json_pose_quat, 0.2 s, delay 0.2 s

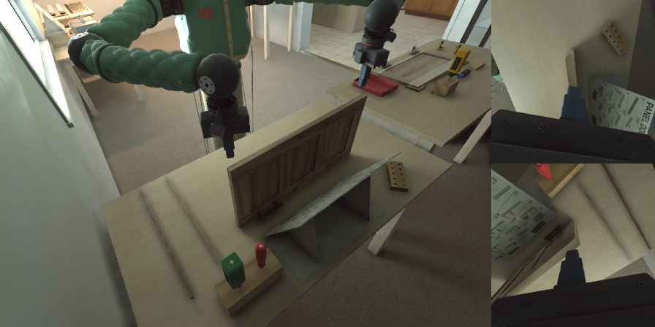R 944 -94 357, 0 0 -100, -8 -100 0, 0. L 723 421 363, 0 0 -100, 100 7 0, 0. Base. Camera 1436 -133 782, -71 11 -69, 22 97 -7
{"right": {"position": [0.944, -0.094, 0.357], "rotation": [0.000, 0.999, -0.041, 0.001], "gripper": 0.000}, "left": {"position": [0.723, 0.421, 0.363], "rotation": [0.003, 0.681, 0.732, 0.000], "gripper": 0.000}, "base": [0.000, 0.000, 0.000]}

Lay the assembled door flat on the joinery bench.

{"right": {"position": [0.956, -0.121, 0.342], "rotation": [0.001, 0.994, 0.113, -0.001]}, "left": {"position": [0.713, 0.442, 0.359], "rotation": [0.003, 0.790, 0.613, -0.002]}}
